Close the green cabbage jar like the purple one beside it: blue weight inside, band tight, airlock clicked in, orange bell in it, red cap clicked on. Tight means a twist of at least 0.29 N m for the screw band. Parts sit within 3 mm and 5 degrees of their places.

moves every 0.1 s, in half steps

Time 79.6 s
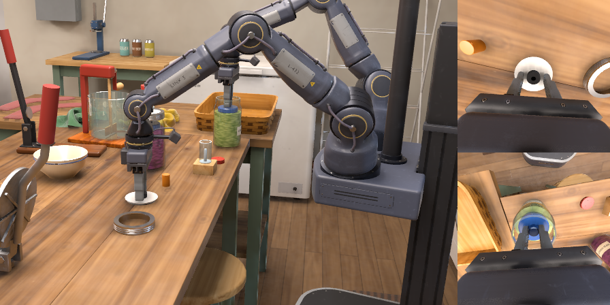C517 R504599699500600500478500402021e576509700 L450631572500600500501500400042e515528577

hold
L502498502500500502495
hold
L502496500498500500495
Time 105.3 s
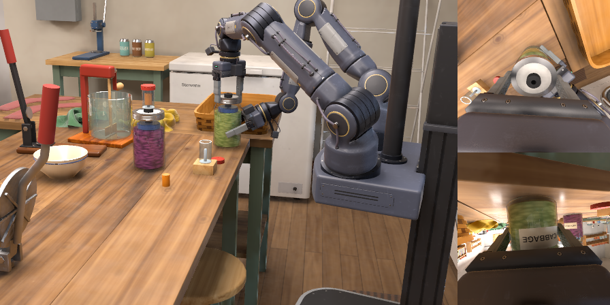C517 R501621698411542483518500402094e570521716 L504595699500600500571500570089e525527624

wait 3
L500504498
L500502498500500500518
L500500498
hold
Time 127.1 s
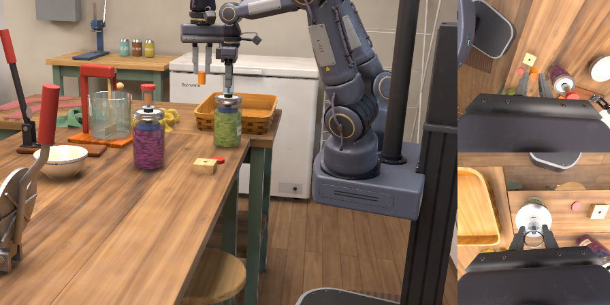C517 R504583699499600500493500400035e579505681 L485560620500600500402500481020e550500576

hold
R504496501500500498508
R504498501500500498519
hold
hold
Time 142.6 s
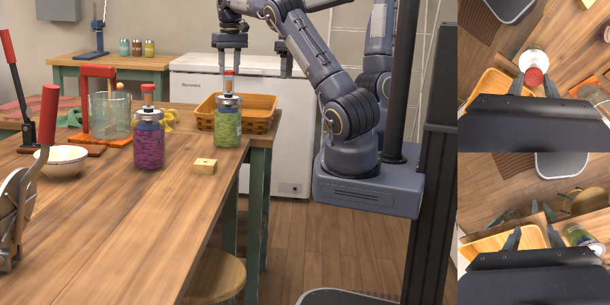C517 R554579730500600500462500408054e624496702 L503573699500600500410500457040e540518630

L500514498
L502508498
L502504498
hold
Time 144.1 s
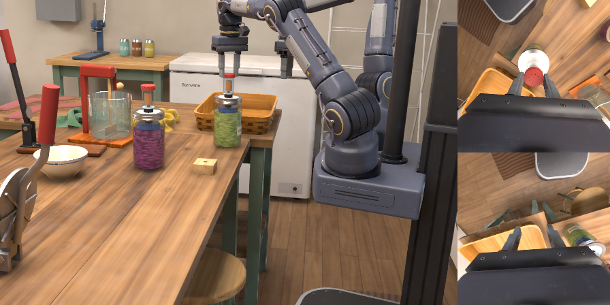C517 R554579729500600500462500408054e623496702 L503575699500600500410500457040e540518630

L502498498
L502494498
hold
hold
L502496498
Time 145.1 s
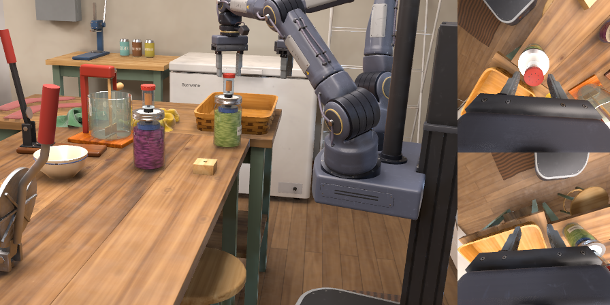C517 R554579730500600500462500408054e624496702 L503574699500600500410500457058e540518630

hold
hold
L501492496
L501484496
L505474493500498500500
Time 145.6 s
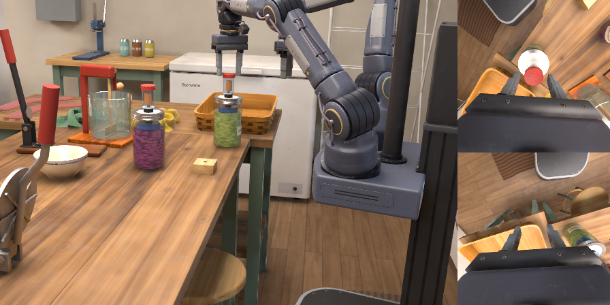C517 R554579730500600500462500408054e624496702 L503573699500600500410500457058e540518630

L512470486500494500500
L522472468500490500500
L529480453500484502500
L539494434500478502500
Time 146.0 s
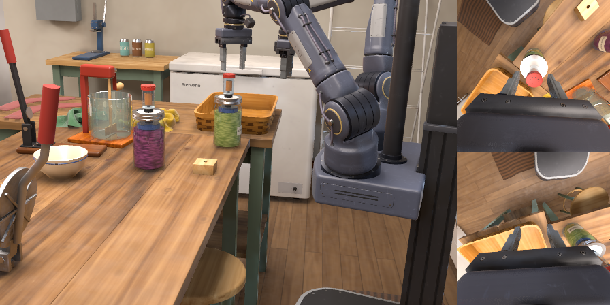C517 R554579730500600500462500408054e624496702 L507568694500600500413500450058e543512624

L547506420500474500500
L550514412500472498500
L549518410500470498500
L547520410500470500500
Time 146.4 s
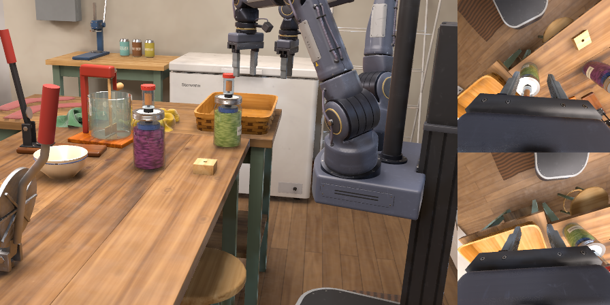C517 R554579729500600500462500408054e624496702 L516570679500600500423500436058e550502606

L543520409500470500500
L529518409500472500500
L513516407500472500500
L494516406498470498500
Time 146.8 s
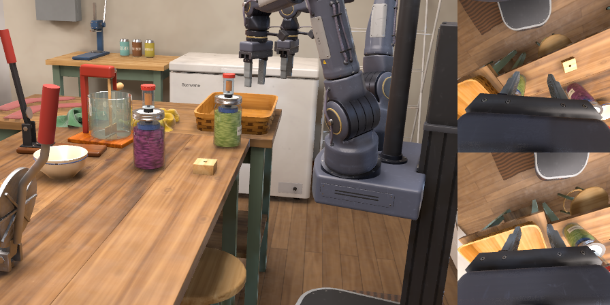C517 R554579729500600500462500408054e624496702 L523575658499600501441500419058e557497589

L479516410498470498500
L470514422500474500500
L470512434500480500500
L479508453500486500500
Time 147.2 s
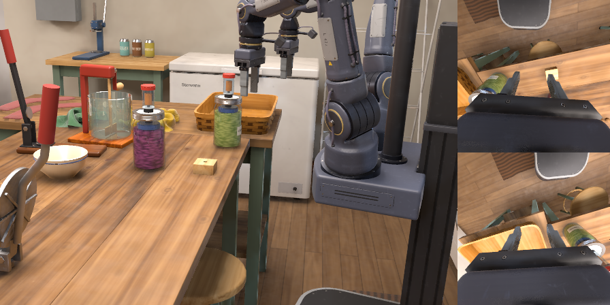C517 R554579729500600500462500408054e624496702 L518578641500600500457500410058e560497579

L487504470500490500500
L496500484
hold
hold
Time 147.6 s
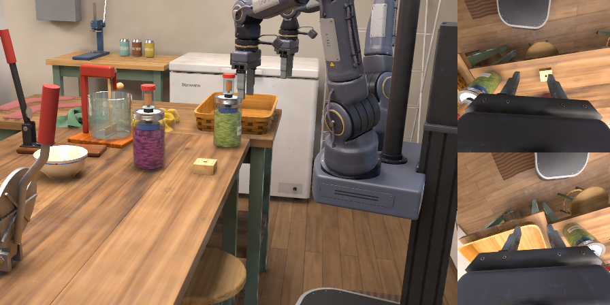C517 R554579729500600500462500408054e624496702 L516579637500600500461500408058e560497577

hold
hold
hold
L500500502
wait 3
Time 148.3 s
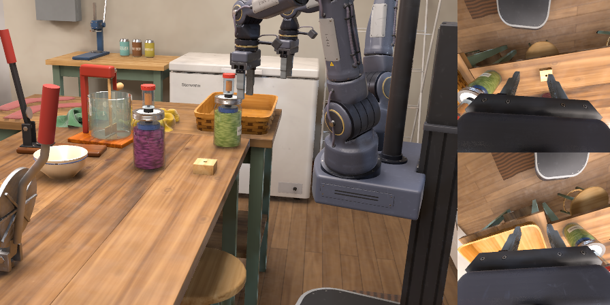C517 R554579729500600500462500408054e624496702 L516579638500600500461500408058e560497577

hold
hold
hold
hold
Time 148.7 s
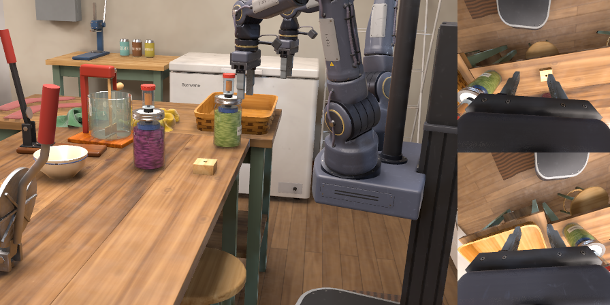C517 R554579729500600500462500408054e624496702 L516579638500600500461500408058e560497577

hold
hold
hold
hold
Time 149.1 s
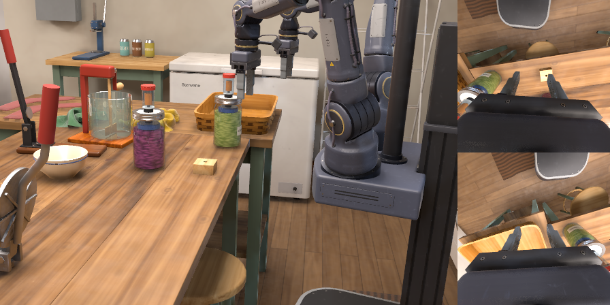C517 R554579729500600500462500408054e624496702 L516579638500600500461500408058e560497577

done
